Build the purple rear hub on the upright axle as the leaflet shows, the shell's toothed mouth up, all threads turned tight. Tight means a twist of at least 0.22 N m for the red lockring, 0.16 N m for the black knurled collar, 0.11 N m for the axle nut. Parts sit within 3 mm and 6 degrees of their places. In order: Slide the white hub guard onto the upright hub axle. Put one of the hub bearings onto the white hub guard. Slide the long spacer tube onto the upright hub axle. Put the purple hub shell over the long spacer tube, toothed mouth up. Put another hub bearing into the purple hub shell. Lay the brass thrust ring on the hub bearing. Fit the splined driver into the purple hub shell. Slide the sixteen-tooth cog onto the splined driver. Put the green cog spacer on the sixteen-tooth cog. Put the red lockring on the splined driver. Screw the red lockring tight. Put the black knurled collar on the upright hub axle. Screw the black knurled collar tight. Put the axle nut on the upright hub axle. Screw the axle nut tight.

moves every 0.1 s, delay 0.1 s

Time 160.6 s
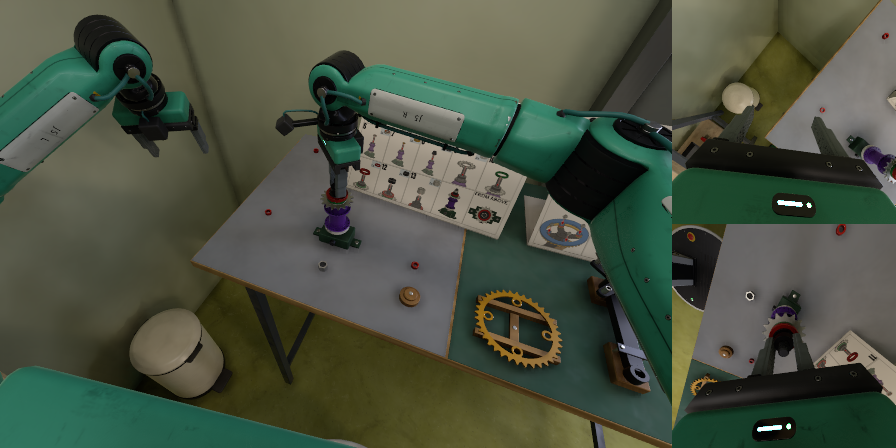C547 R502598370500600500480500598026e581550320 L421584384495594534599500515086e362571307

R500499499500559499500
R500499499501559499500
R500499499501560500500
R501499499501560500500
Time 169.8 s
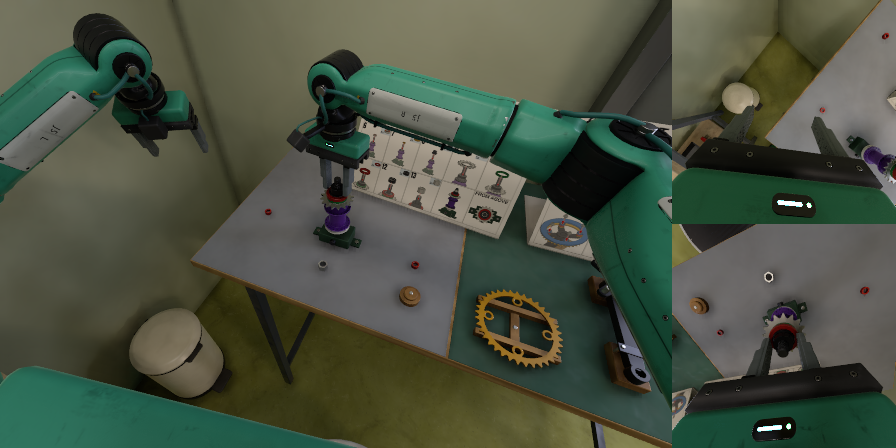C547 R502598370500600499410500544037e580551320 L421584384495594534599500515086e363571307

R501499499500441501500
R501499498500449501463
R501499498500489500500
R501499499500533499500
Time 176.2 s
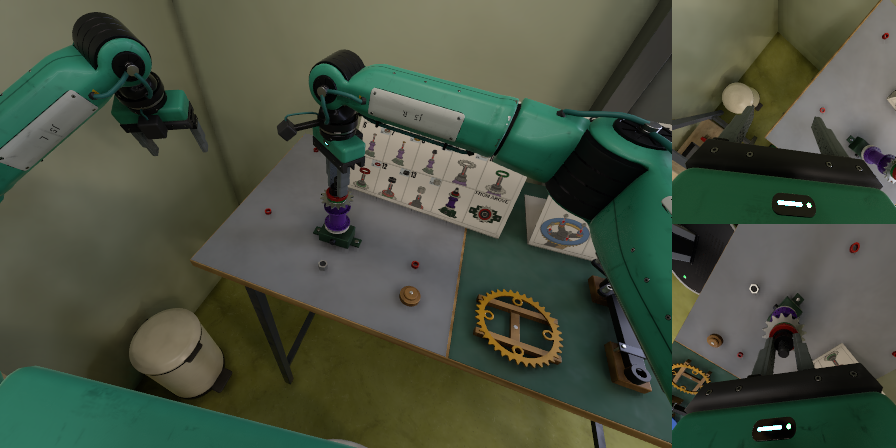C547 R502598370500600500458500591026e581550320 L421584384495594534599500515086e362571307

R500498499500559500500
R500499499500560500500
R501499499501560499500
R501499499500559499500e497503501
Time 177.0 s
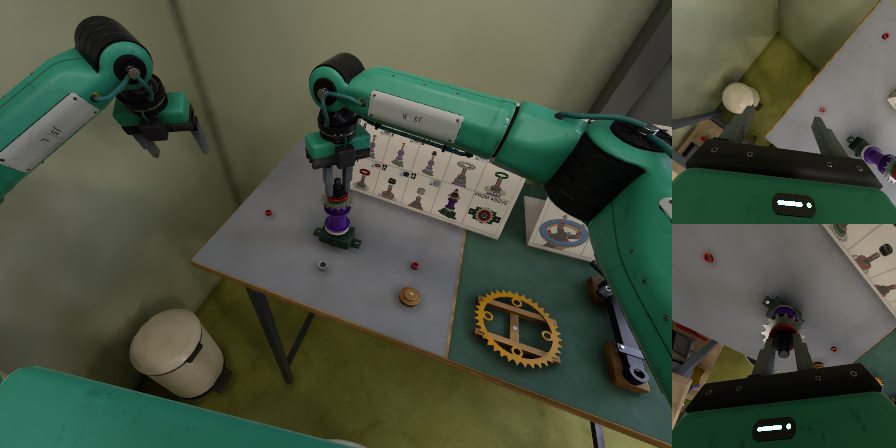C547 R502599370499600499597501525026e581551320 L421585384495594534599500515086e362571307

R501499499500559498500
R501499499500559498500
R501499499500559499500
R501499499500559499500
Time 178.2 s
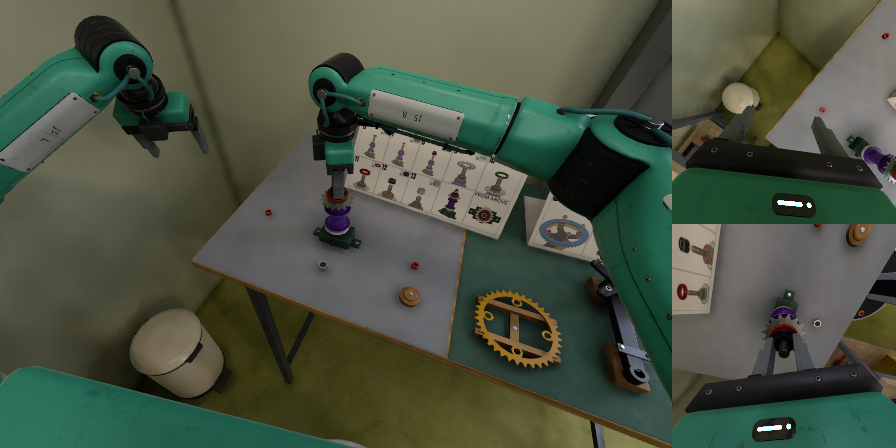C547 R502599370500600500508500400026e581549320 L421585384495594534599500515086e362571307

R501498498500454500500
R501498498499444500500
R501499498499443501500
R501500499500443501500
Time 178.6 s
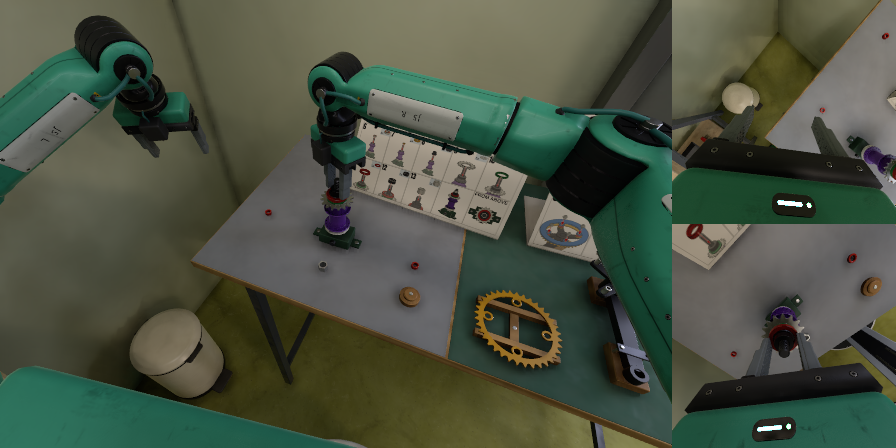C547 R502599370500600499566499425037e580549320 L421585384495594534599500515086e362571307

R501499499500443501500
R501498498500443501500
R501499498500443501500
R501499499500443501500
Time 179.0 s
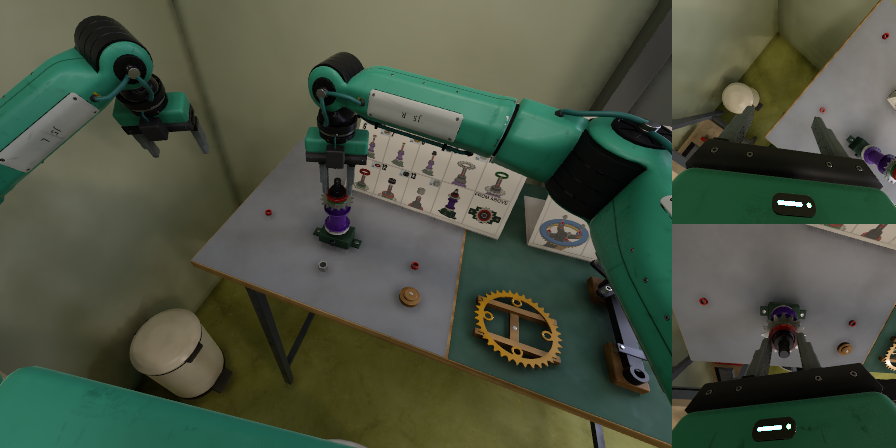C547 R502599370500600499600500499037e580550320 L421585384495594534599500515086e362571307

R501499499500451501463
R500499499500486500500
R501499499501526500500
R501499499501546500500
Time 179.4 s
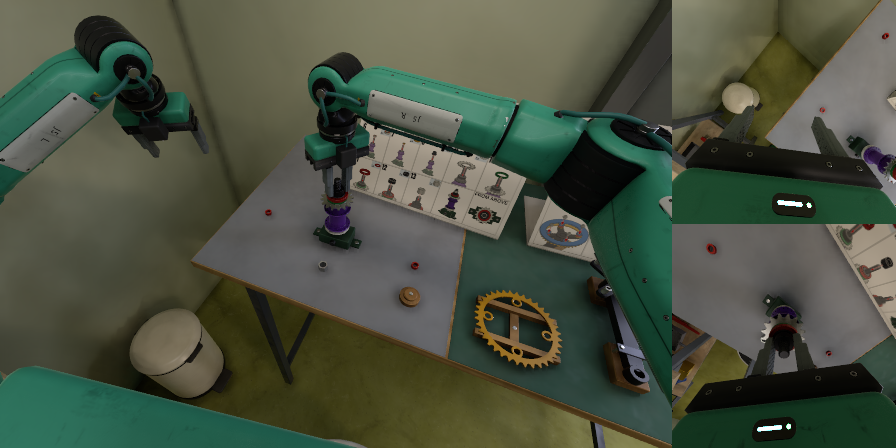C547 R502599370500600499592500539027e580551320 L421585384495594534599500515086e362571307

R501499499501550499500
R501499498500550499500
R501499498500551499500
R501499498500500500500
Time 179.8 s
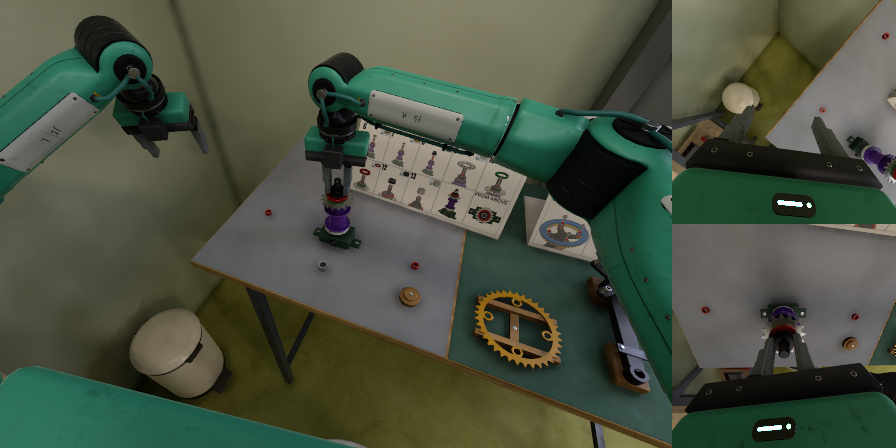C547 R502599370500600500595500469027e581550320 L421585384495594534599500515086e362571307

hold
hold
R501499499
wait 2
R501499499500503500500
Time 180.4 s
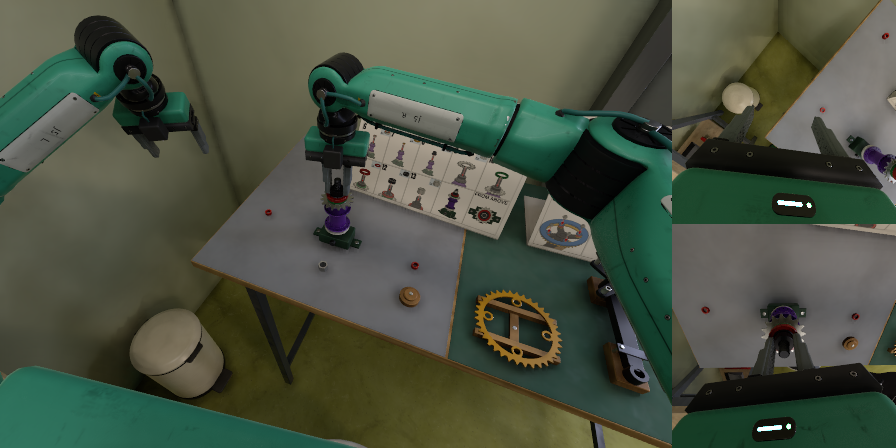C547 R502599370500600500597500477026e581550320 L421585384495594534599500515086e362571307

R501499499500508500500
R501499499501513500500
R501499498501515500500
R501499498500514500500
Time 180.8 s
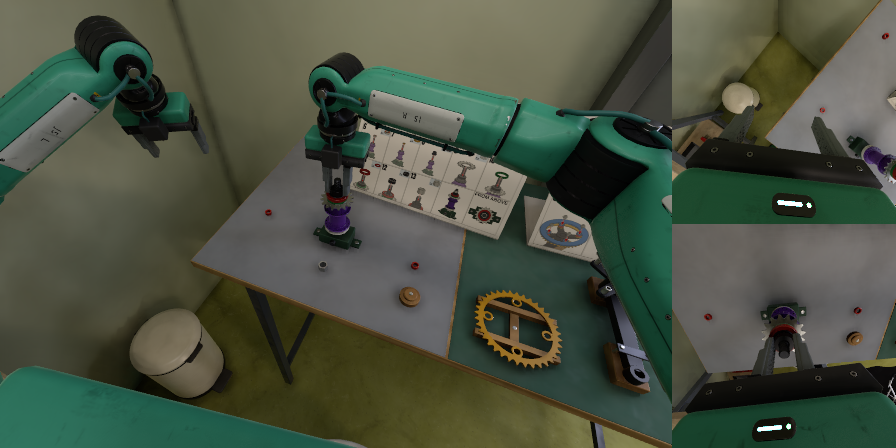C547 R502599370500600500594500466027e581550320 L421585384495594534599500515086e362571307

R501499499500514499500
R501499499500511499500
hold
hold
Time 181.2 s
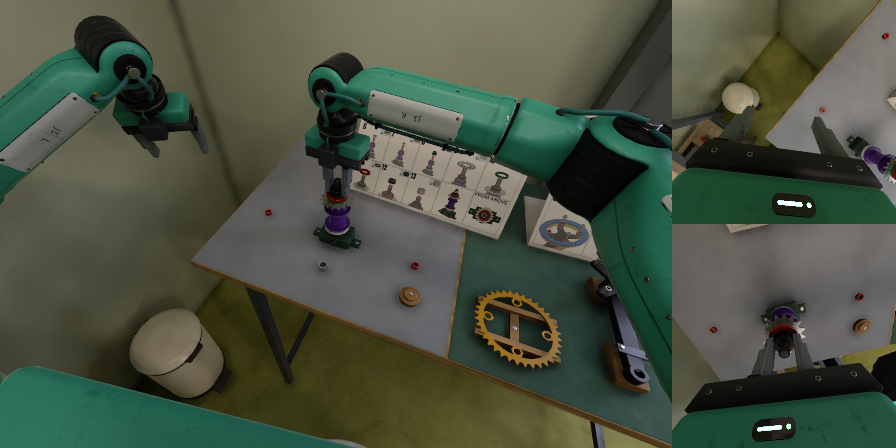C547 R502599370500600500588500452027e581550320 L421585384495594534599500515086e362571307

R501499498500502500500
R501499498500507500500
R501499498500512500500
R501499499500515500500
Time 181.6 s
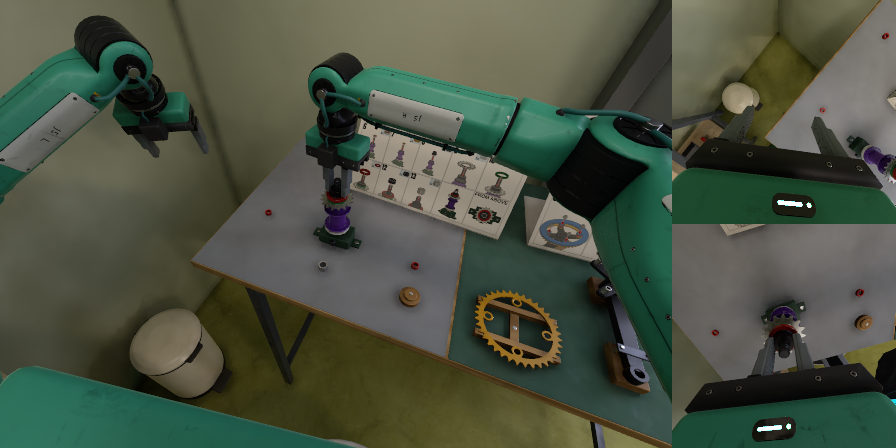C547 R502599370500600500584500446027e581550320 L421585384495594534599500515086e362571307

R501499499500515500500
R501499499500510500500
hold
hold
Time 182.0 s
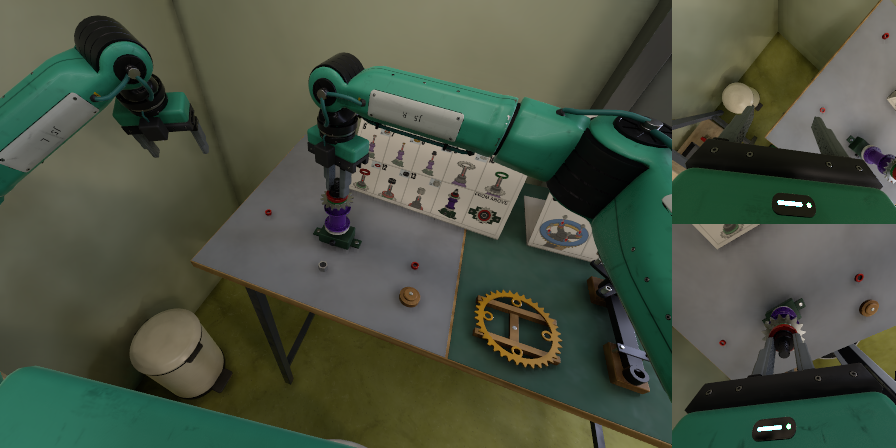C547 R502599370500600500575500433026e581550320 L421585384495594534599500515086e362571307

R501499498501501500514
hold
R501499499500501500500
R501499499
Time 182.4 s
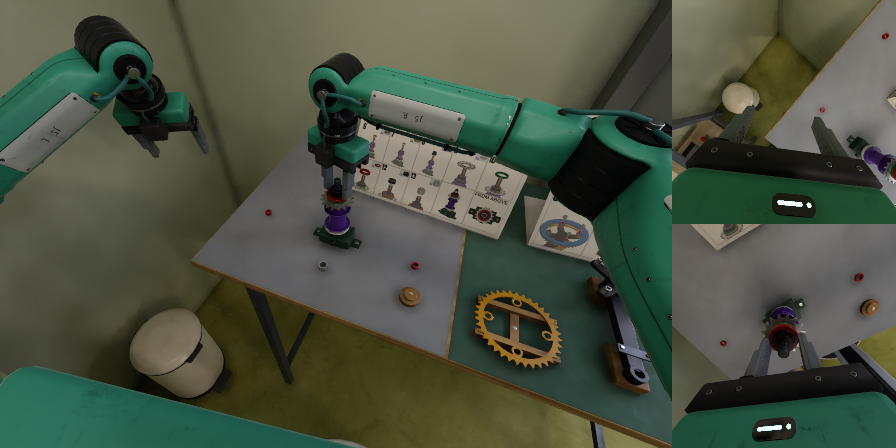C547 R502599370500600500574500433040e581550320 L421585384495594534599500515086e362571307

R500497498500499500500
R499486494500496500500
R497474489500489500500
R492473475500475500500
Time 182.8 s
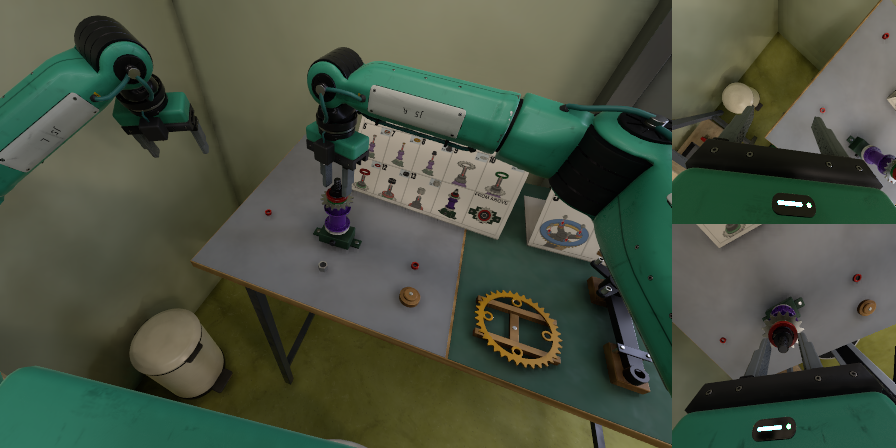C547 R501596369500600500577500436040e581548319 L421585384495594534599500515086e362571307

R486480463500461500500
R484491456500453500500
R483500454499450500500
R483507454499451500500
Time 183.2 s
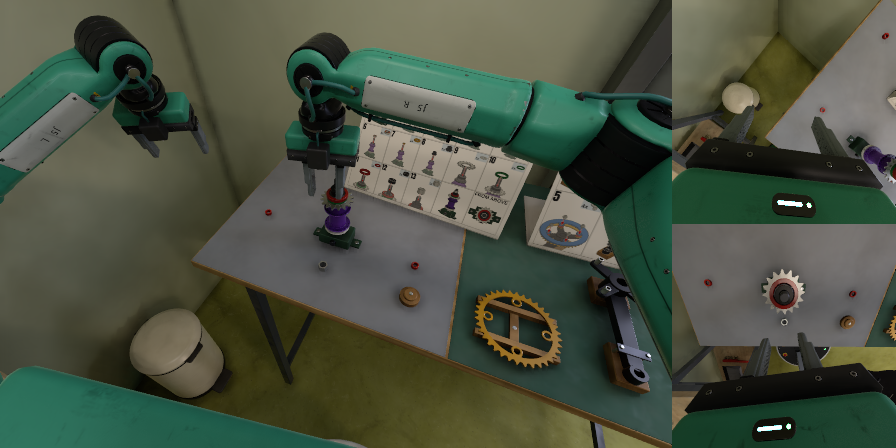C547 R495589354500600501599500489040e581544319 L421585384495594534599500515086e362571307

R483511455499451501500
R484513457499451501500
R486513461499451500500
R488513466499451500500
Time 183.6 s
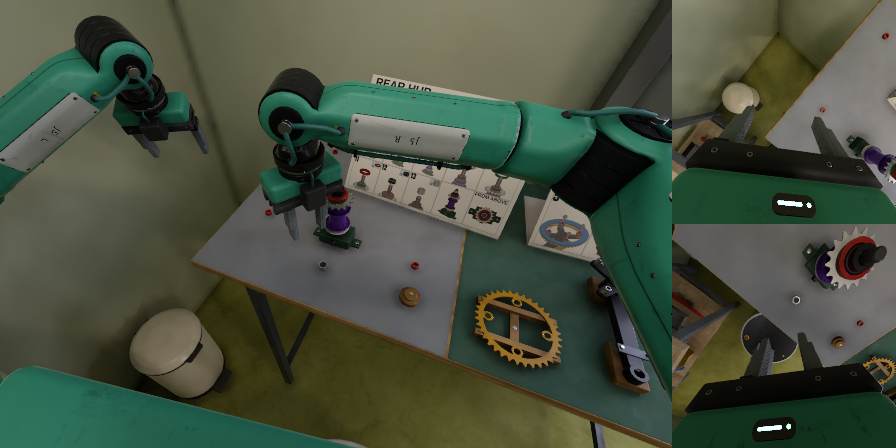C547 R488594336500600500581500558040e580548320 L421585384495594534599500515086e362571307

R490515471499451500500
R493516478500451501500
R496516485500451501500
R499516494499451500500
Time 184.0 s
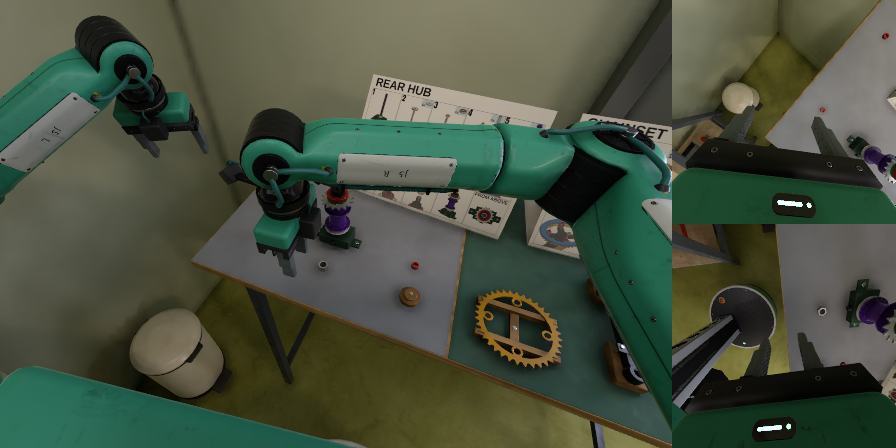C547 R484601325500600501522499598040e577552321 L421585384495594534599500515086e363571307

R503516503499451500500
R508518515499450501500
R512520524500450501500
R515522532500451500500
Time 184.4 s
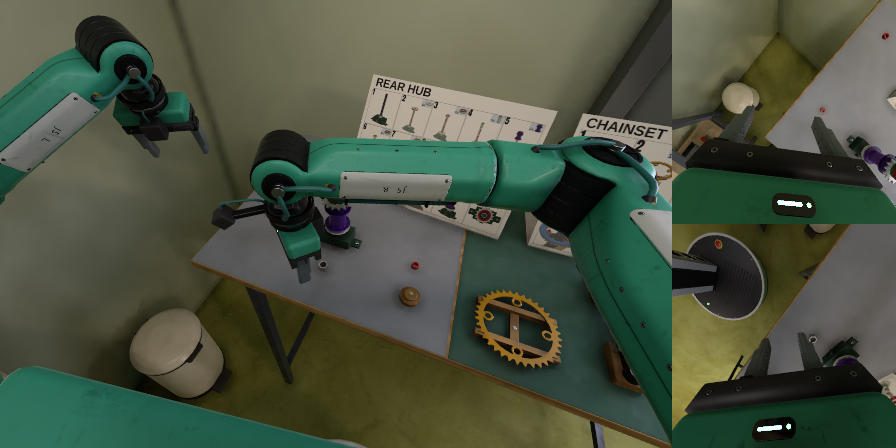C547 R485609329500600500451500587040e578557321 L421585384495594534599500515086e363571307

R517525537500452500500
R516531536500455500500
R515536531500461500500
R510533519500474500500
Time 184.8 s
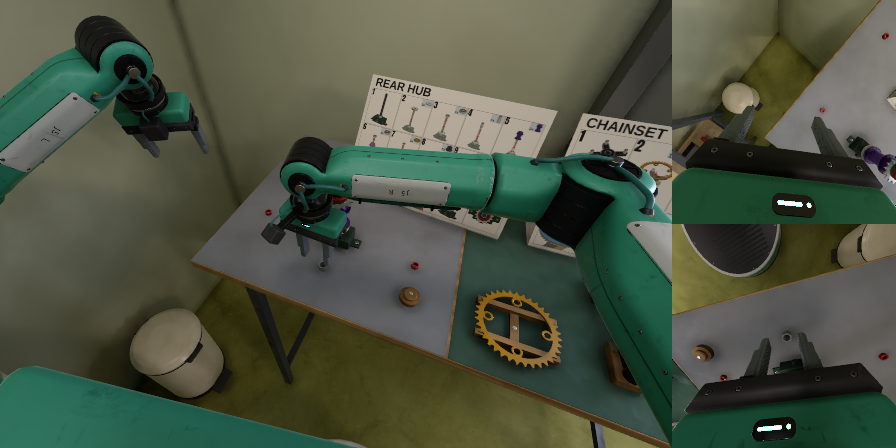C547 R492621344500600500407500538040e581562320 L421585384495594534599500515086e362571307

R505526509500487501500
R502514502
R501504499501499500500
hold
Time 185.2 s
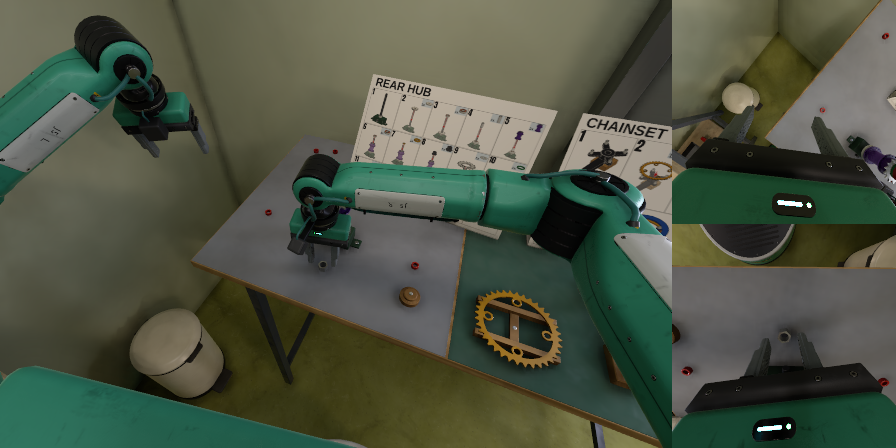C547 R494631349500600500402500521040e582568319 L421585384495594534599500515086e362571307

hold
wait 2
R501500499
R501502499
R501504499
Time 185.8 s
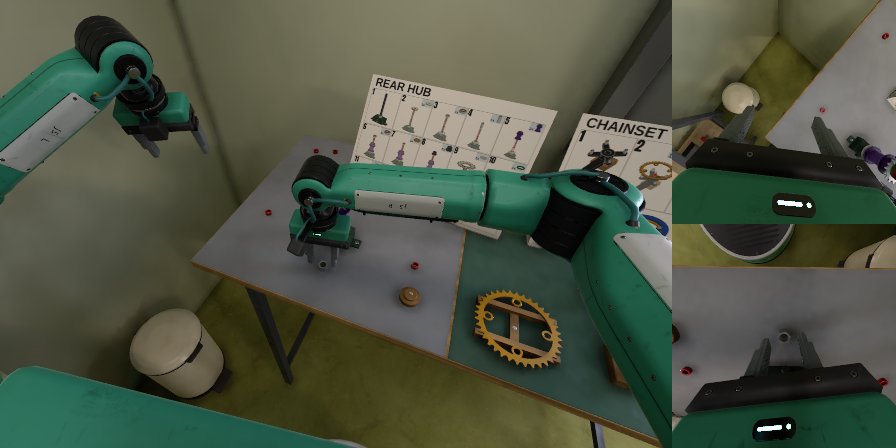C547 R494631348500600501402500520040e582568319 L421585384495594534599500515086e362571307

R500505499
R500505498
R501505498
R501505499
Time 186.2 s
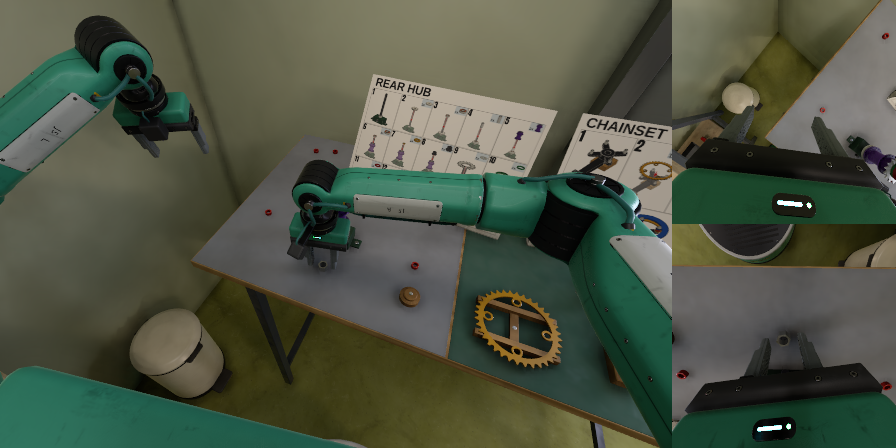C547 R493633348500600501402500520040e582569319 L421585384495594534599500515086e362571307

R501505499499500500500
R501505499
R501505499
R501505499
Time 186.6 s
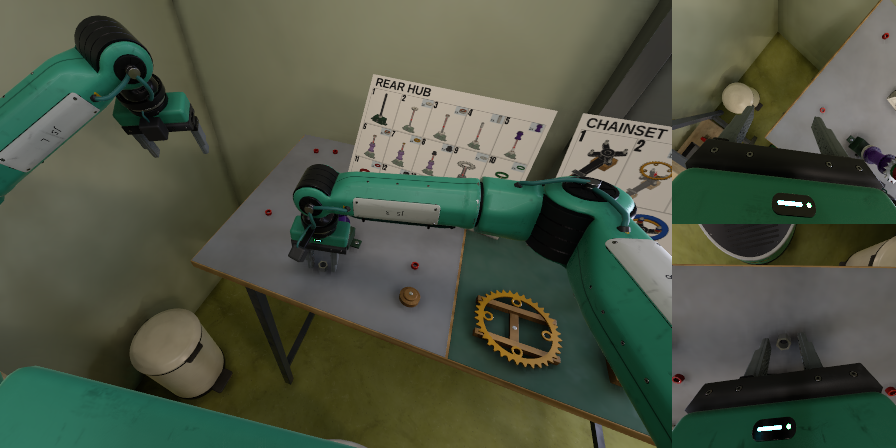C547 R494636349500600499402500520040e581570319 L421585384495594534599500515086e362571307

R500505498
R500504498
R501499499500500500503
hold
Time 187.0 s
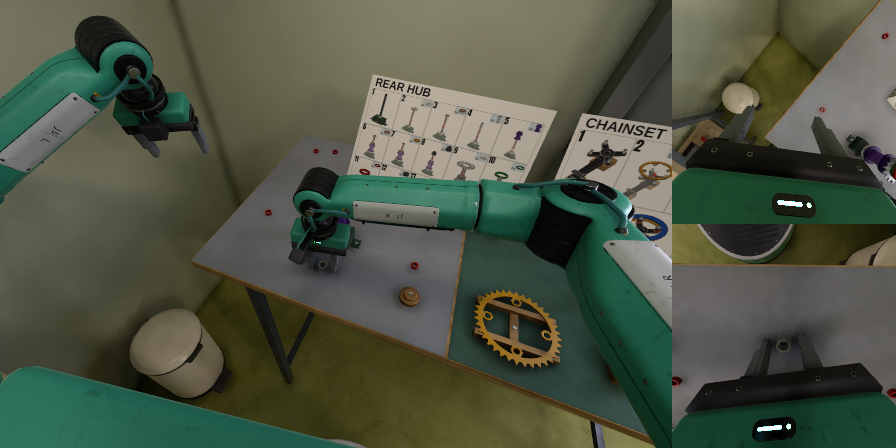C547 R493637349500600500402500521041e581571319 L421585384495594534599500515086e362571307

R500499499
hold
hold
hold
R501498499
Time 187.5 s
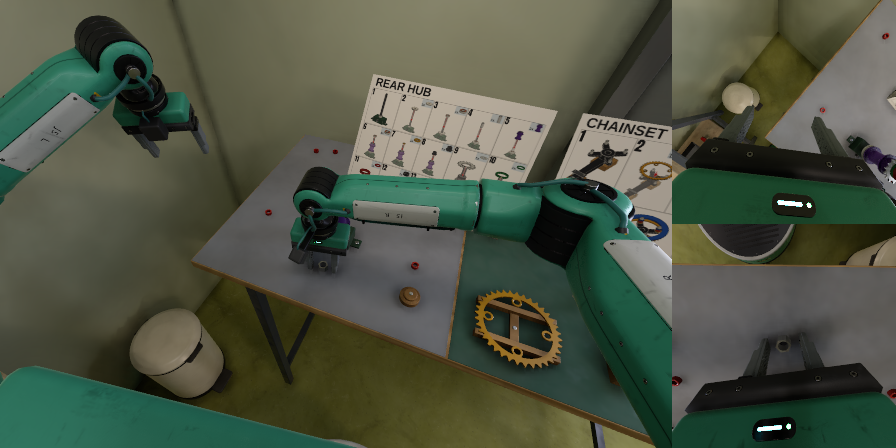C547 R493637349500600500402500520043e581571319 L421585384495594534599500515086e362571307

R501496499500500500487
hold
hold
hold
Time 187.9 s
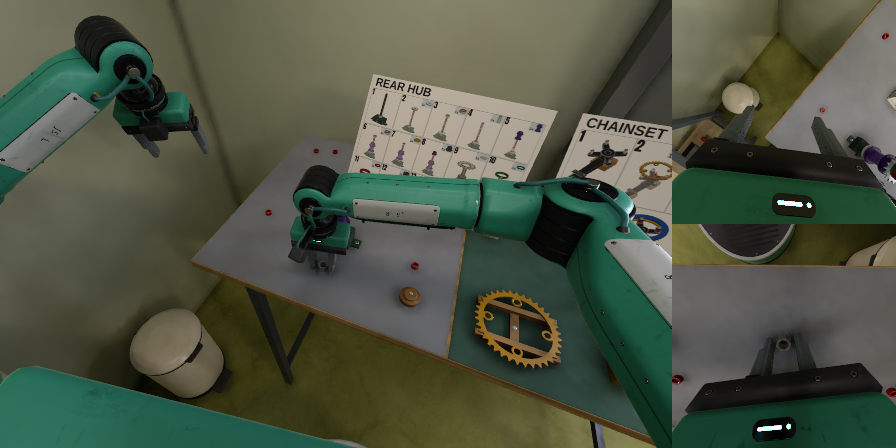C547 R494636349500600500402500520030e581571319 L421585384495594534599500515086e362571307

R501499499501500500470
hold
hold
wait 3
R500484499501499501500
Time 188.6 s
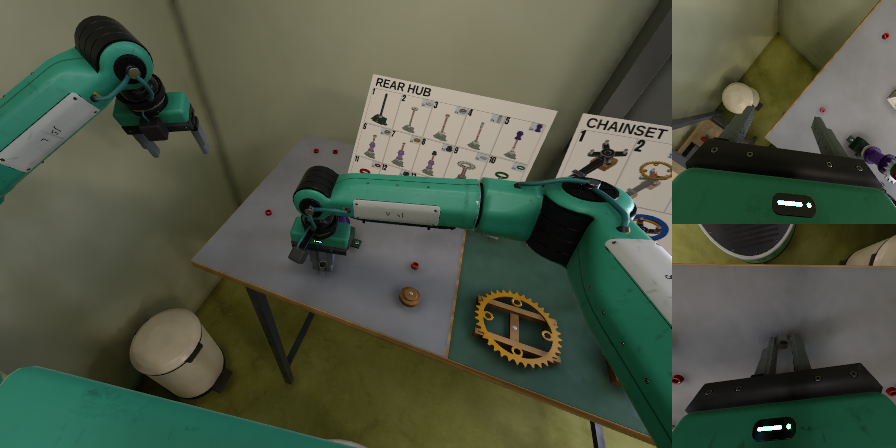C547 R494636349500600500402500520021e581570319 L421585384495594534599500515086e362571307

R500467500502498502500
R500453502505496503500
R500447504509493504500
R500443506512491506500
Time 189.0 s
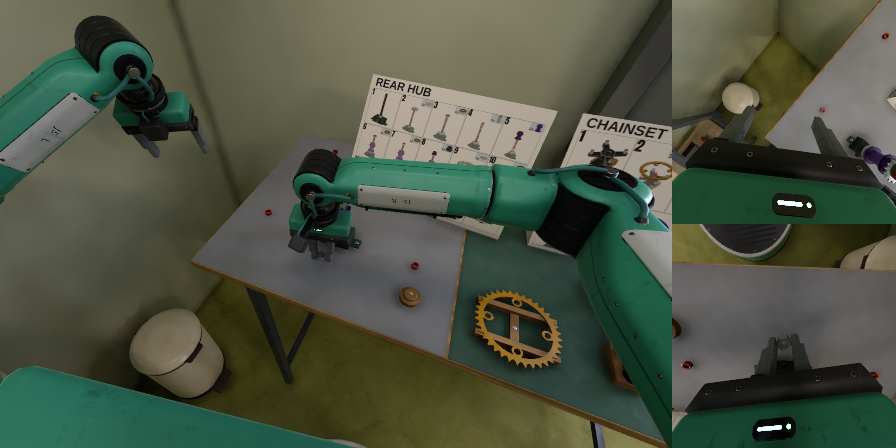C547 R493625349498600504402497517021e584564319 L421585384495594534599500515086e362571307

R500442506513490506500
R500442506513490505500
R500443506511489503500
R500443506507489500500
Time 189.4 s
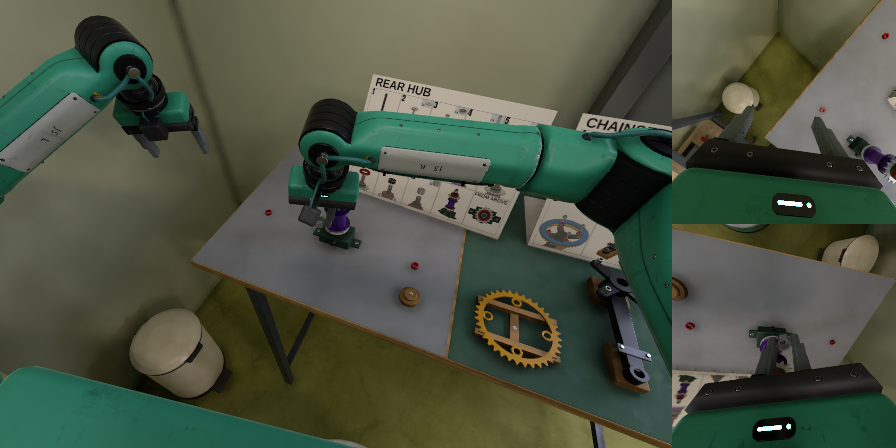C547 R493600352488597521401488502021e590551318 L421585384495594534599500515086e362571307

R501443505503488498500
R502445505499486495500
R503451505496484493500
R502472507496483493500
